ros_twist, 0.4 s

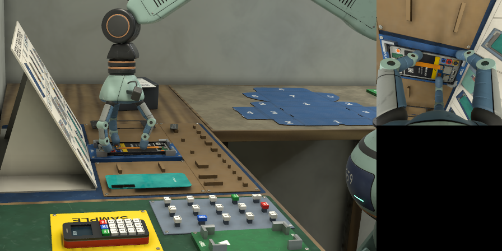R 586 -42 30, -3 13 -99, 98 -19 -6, 73, tips 0 -46 147, 40 23 147, -36 20 143. Base. Camera 622 1274 435, -13 -96 -26, -99 12 6

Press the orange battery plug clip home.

twist: {linear: {x: 0.001, y: -0.002, z: 0.038}, angular: {x: 0.00, y: 0.00, z: 0.00}}
gripper: {position: 0.080}
thumb: {thumb_x: 0.000, thumb_y: 0.000, thumb_z: 0.000}
index: {index_x: 0.000, index_y: 0.000, index_z: 0.000}
middle: {middle_x: -0.009, middle_y: 0.008, middle_z: 0.006}
cmd_vel: {linear: {x: 0.000, y: 0.000}, angular: {z: 0.000}}
